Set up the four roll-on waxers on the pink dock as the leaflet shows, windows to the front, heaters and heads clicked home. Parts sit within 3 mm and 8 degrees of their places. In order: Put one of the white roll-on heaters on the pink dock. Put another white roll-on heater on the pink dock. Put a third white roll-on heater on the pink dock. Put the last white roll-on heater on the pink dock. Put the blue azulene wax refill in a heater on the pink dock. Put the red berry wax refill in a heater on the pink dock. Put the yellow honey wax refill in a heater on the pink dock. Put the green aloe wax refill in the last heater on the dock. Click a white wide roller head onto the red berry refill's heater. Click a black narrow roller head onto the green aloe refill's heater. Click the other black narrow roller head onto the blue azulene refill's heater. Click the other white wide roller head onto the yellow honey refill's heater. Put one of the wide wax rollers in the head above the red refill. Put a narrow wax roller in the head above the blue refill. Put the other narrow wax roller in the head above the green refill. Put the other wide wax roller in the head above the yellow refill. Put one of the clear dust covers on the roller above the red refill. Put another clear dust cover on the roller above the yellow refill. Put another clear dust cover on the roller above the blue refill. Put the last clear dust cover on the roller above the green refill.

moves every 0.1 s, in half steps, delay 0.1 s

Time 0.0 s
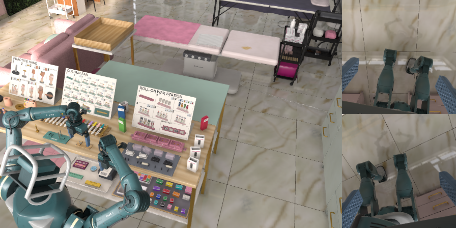C539 R437794492501600500585500447110e472755429 L384794550501600500585499448110e310752543

hold
R500496500 L500496500
R500482500e500482500 L500482500e500482500
R500466500e500464500 L500466500e500464500
R500452500e500454500 L500452500e500454500
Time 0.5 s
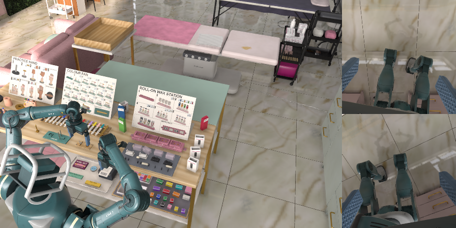C539 R437790492501600500585500447110e472751429 L384790550501600500585499448110e311749543

R500446500e499454502 L500446500e501454498
R500448500e499454502 L500448500e501454498
R500454500e500456500 L500454500e500456500
R500458500e500458500 L500458500e500458500
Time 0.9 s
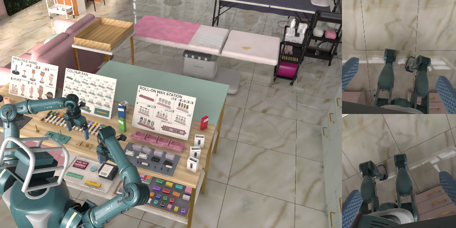C539 R437778493501600500585500447110e472742430 L384778550501600500585499448110e311739542

R500460500e500458500 L500460500e500458500
R500464500e501458498 L500464500e499458502
R500474500e504462498 L500474500e498464503
R500488500
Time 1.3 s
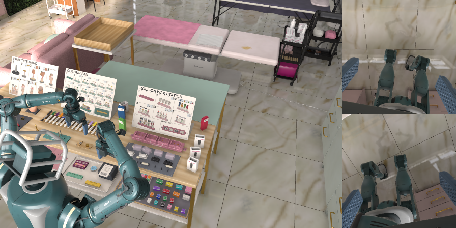C539 R437772492501600500585500447110e472733429 L384771550501600500585499448110e311730543

hold
hold
hold
hold
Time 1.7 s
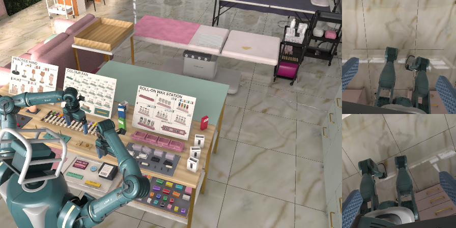C539 R437772492501600500585500447110e472733429 L384771550501600500585499448110e310730543

B501500499
B505500494
B512500484
B521500472
B530500461
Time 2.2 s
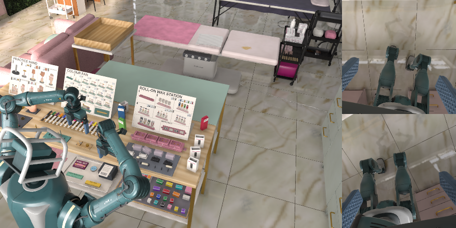C539 R439772493501600500583500445110e474733428 L388771551501600500584499445110e317730549

B538499451
B545498442
B550498435
B555497428
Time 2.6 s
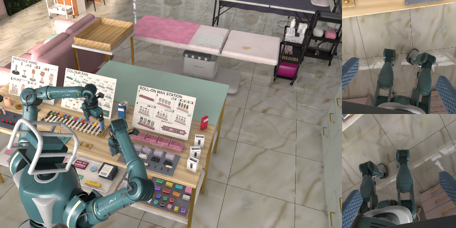C539 R457772494501600500572500431110e480733425 L418771561501600500573499431110e345730570

B558497424
B560497421
B561497419
B562496419
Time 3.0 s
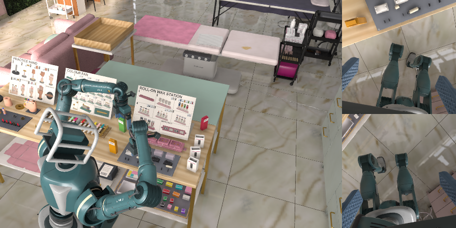C539 R478772492501600500557500418110e486733418 L452771565501600499557499418110e388730590

B561496420
B558497424
B553497430
B549498436
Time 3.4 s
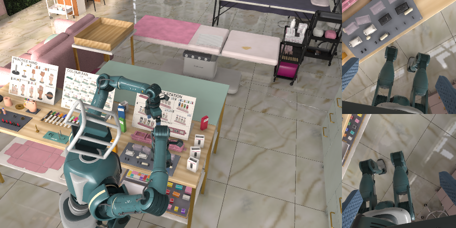C539 R502772482501600500534500406110e491733411 L496772560500600499535499406110e434730600

B543498444
B536499453
B528499462
B520500473
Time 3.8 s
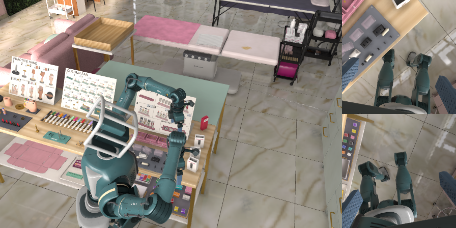C539 R515772474500600500520500402110e493733405 L520772552500600499521499402110e464730600

B512500484
hold
hold
hold
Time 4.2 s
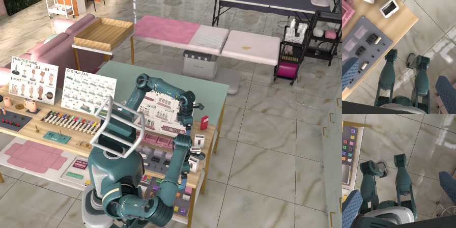C539 R517772473500600500518500402110e494733404 L524771550500600499518499402110e470730600

hold
hold
L509518517500490500500
L518538539500480500495
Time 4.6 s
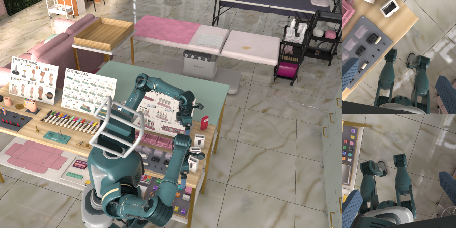C539 R517772472501600500518500402110e494733404 L524773551501600499521499402110e470730601

L530560563500468500500
L539572578500460500494
L542580583500458500500e500532533
L541582584501456498497e501530528
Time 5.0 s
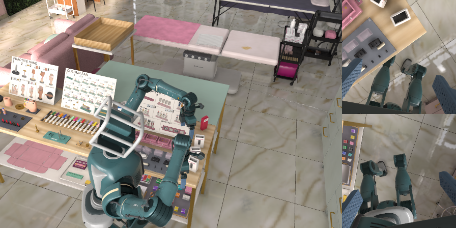C539 R517772473501600500518500402110e494733404 L532787566500600499546499411101e470737608

L543580586501456498500e507540530
L543580586500456500496e514554534
L543582586500456500500e517560533
L544582584501456498496e518560529
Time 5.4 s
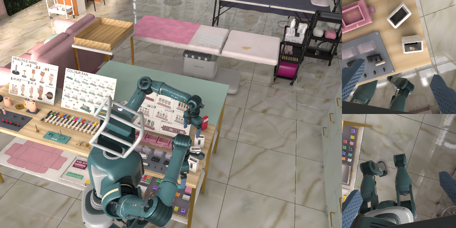C539 R517772473501600500518500402110e494733404 L540802582500600499569499428094e472747615

L543582586501456498500
L541582584501456498497
L543582586501456498500
L544582584501456498496e530556503
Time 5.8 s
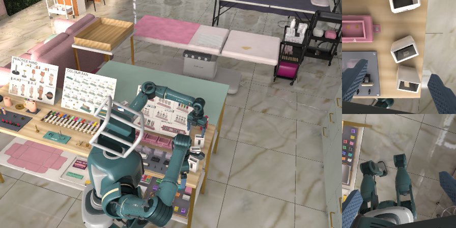C539 R517772473501600500518500402110e494733404 L548820600500600500589500454087e477758618

L544580581501456498500e534558498
L540578576501460498500
L530564553501472498500
L518550532501484498500
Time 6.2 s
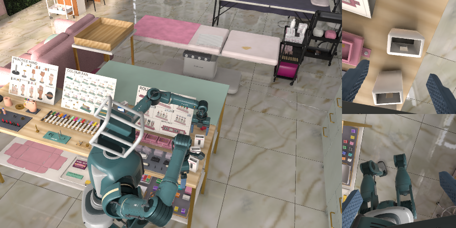C539 R517772473501600500518500402110e494733404 L557838618500600500599500484083e483769617

L510526510501492498500
L503508502
hold
hold
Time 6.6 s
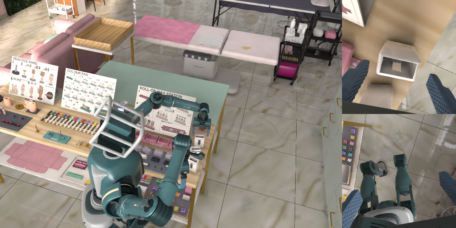C539 R517772473501600500518500402110e494733404 L558842620500600501599500488083e485771616

hold
L499516502
L498534503
L499542502
L500538500498500499472
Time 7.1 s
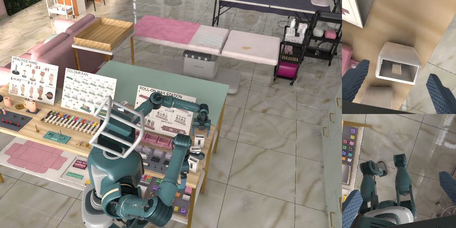C539 R517772473501600500518500402110e494733404 L558847620500600501599500488083e485774616

L500522500
hold
hold
hold
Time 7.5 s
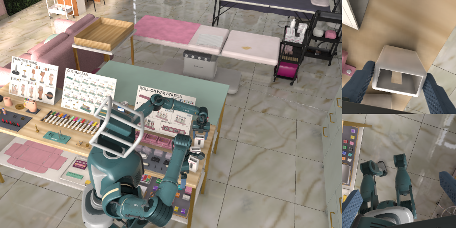C539 R517772473501600500518500402110e494733404 L558850620501600500599499488064e485775617

hold
L501496498
L501472498
L501444498
L500410500
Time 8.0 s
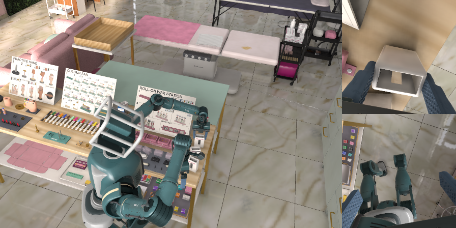C539 R517772473501600500518500402110e494733404 L558845620501600500599499488063e484773617

L494388501e486448499
L474386501499502502500
L448402503500506503500
L415452506502508501500
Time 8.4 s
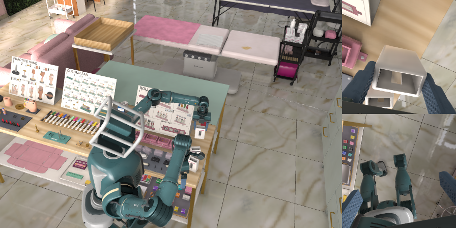C539 R517772472500600500518500402110e494733404 L554825620501600500599499487063e477762619

L390498506500510500500e395512565
L378530508499512502500
L381538507499512502500
L381542504499512502500
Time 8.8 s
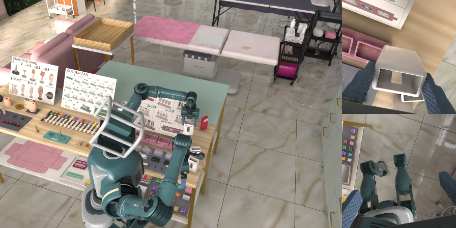C539 R517772473500600500518500402110e494733404 L532824621501600500598499479063e454767632

L381544504499512502500
L382542506499512502500
L391542504499510502500
L422540503499508502500
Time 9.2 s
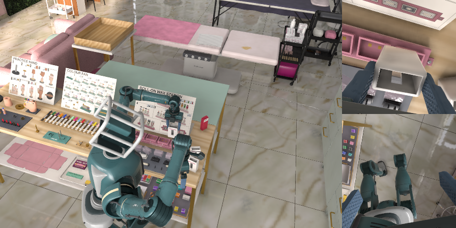C539 R517772473500600500518500402110e494733404 L507833622501600500596499471063e430781636

L453538502
L479524501
hold
hold
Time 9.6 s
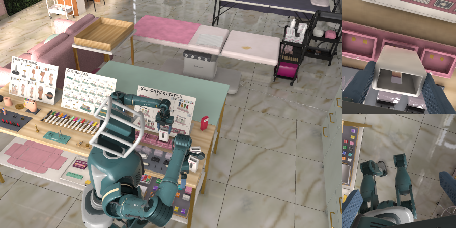C539 R517772473500600500518500402110e494733404 L498839622501600500595499468063e424786636

hold
L500504500501502498500
L500510500
L500514500
L500514500
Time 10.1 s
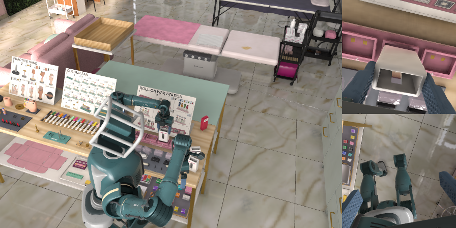C539 R517772473501600500518500402110e494733404 L498841622501600500595499467063e424786636

L500514500
L500516500
L500518500
L500518500
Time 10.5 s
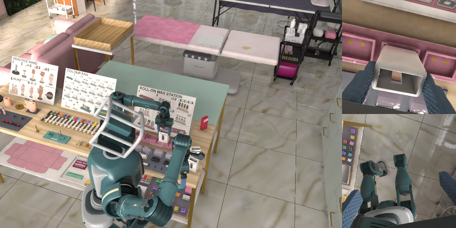C539 R517772473501600500518500402110e494733404 L498844622501600500595499467063e424786636

L500522500
L500528500
L500528500
L500524500
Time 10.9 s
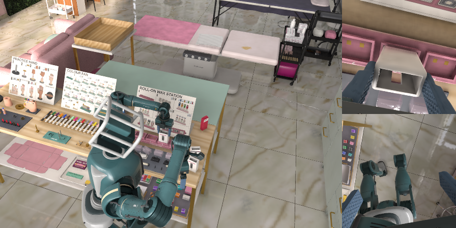C539 R516772472501600500518500402110e494733404 L498845622501600501595499467063e425786636

L500510500
L500496500
L501494498
L501492498
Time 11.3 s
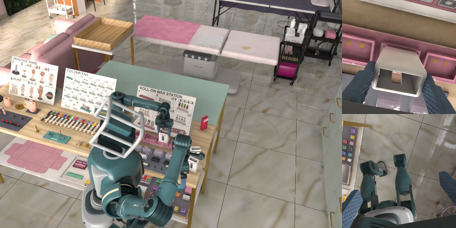C539 R517772473501600500518500402110e494733404 L498845622501600501595499468063e424786636

hold
hold
L500498500500500500500
hold
hold
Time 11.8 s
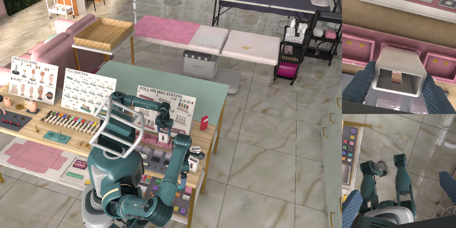C539 R517772473501600500518500402110e494733404 L498845622501600501595499468063e424786636

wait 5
L500500500500500500510
hold
hold
hold
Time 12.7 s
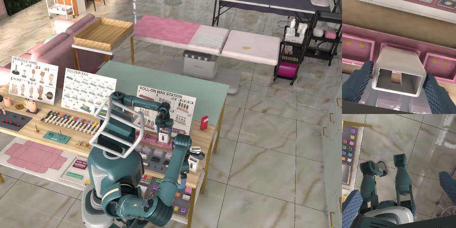C539 R517772473501600500518500402110e494733404 L498845622501600501595499468073e424786636

hold
L501480498
L502448497500498500500
L527434481500492500500
L563442460500486500504
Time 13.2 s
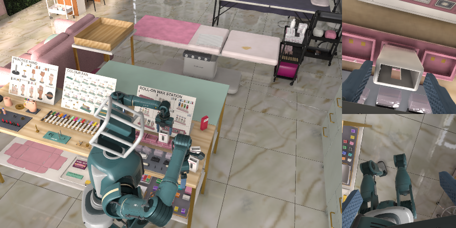C539 R516772473501600500518500402110e494733404 L500836621502600501595499470073e427784636

L594468443499480502500
L608498434499476502506
L612518432500474500500e632446470
L614522431501472498500e631456457
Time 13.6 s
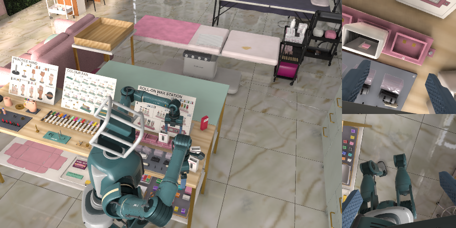C539 R517772473501600500518500402110e494733404 L519833610500600501599500483079e452772633

L614522431501472498500e626472448
L612522432498474499500e620488438
L594526443498480499500
L562532462500486497503
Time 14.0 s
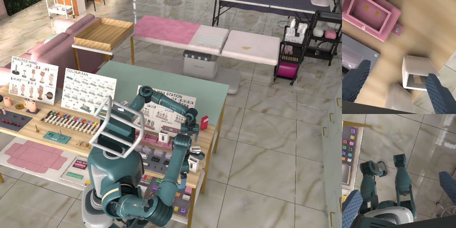C539 R517772472501600500518500402110e494733404 L544838595499600501600501504079e477768621

L532526482500492497500
L511512496
hold
hold
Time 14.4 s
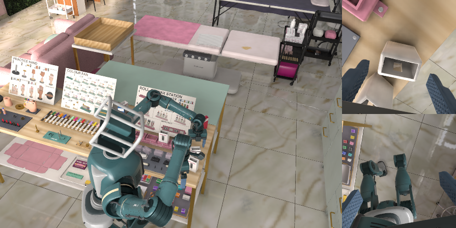C539 R517772473501600500518500402110e494733404 L549841592500600500600500507082e481769619

hold
hold
L502518501
L502534501
L499542502
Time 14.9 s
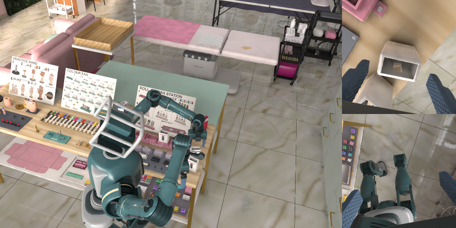C539 R517772473501600500518500402110e494733404 L549844592500600500600500507082e481771619

L500536500500500500472
L498522499
L500508500
hold
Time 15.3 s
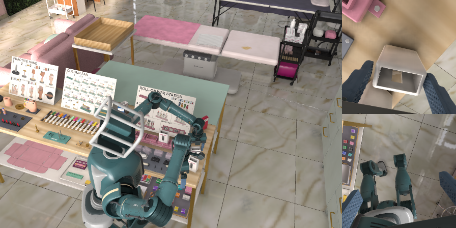C539 R517772473501600500518500402110e494733404 L549850592500600500600500507064e482773619

hold
L500500500
L500496500
L500476500
L500448500
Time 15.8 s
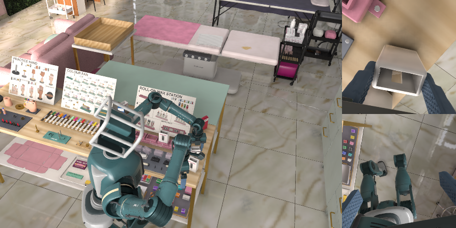C539 R517772473501600500518500402110e494733404 L549848592500600500600500507063e482772619

L500416500
L495394504500502500500e482454501
L479392517500508500500e466454512
L457408533500516500500
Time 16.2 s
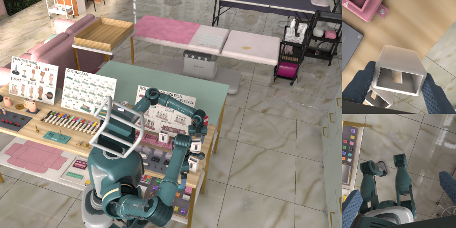C539 R517772472500600500518500402110e494733404 L547828594501600500600499505063e477764620

L433442555499526502500
L416480567499532502500
L407508572499534502500
L411526570502534501500
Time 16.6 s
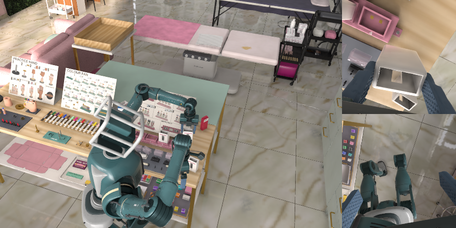C539 R517772473500600500518500402110e494733404 L530822606501600500599499484063e459766630

L426554557502528501500
L448576541500520500500
L470576522499512502500
L490556507
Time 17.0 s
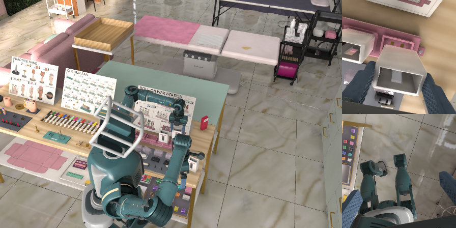C539 R517772473501600500518500402110e494733404 L518837615500600500595500468063e446775635

L500530500
L500510500
Le501492498
hold
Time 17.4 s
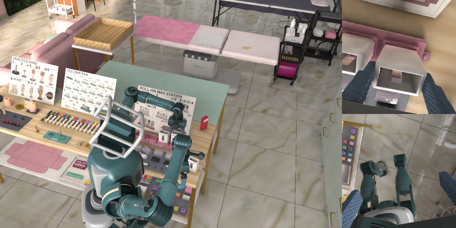C539 R517772473501600500518500402110e494733404 L518839615500600500595500468063e446775635

hold
hold
L500504500
L500510497503500500500
L500512497
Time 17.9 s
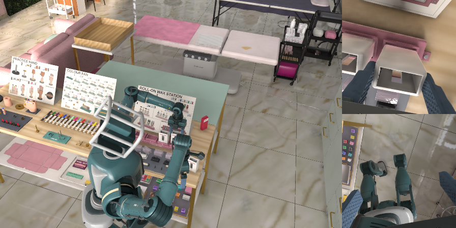C539 R517772473501600500518500402110e494733404 L518840615500600500595500468063e447775635

L501512498
L500514500
L500518500
L500520500
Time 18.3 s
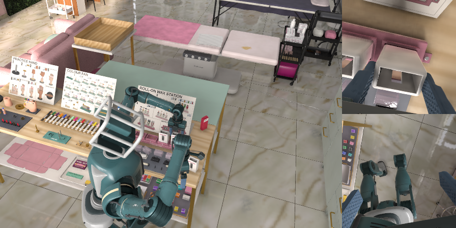C539 R517772473501600500518500402110e494733404 L518843615500600501595500468063e447776635

L500520500
L499522502
L499530502
L499530502
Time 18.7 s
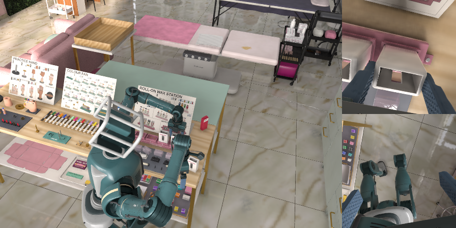C539 R516772472501600500518500402110e494733404 L518844615501600501595500468063e448776635

L498526499
L498512499
L500498500
L500494500
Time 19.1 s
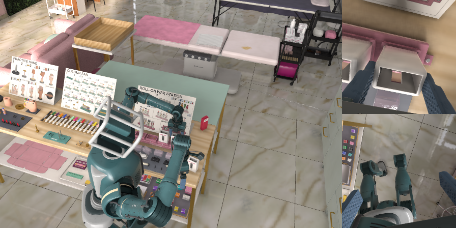C539 R517772472501600500518500402110e494733404 L518844615501600501595500468063e447776635

hold
hold
hold
L500498500500500500500
hold
